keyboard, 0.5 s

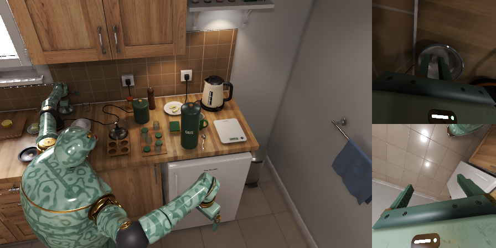R 88 959 528, 0 100 0, -73 0 68, 110. L -805 1191 1474, -11 97 23, 17 25 -95, 23. Base. Camera 1215, 2 67 74, 100 -2 0

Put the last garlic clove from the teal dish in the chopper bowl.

L> d2 f3 s15 k6 l1
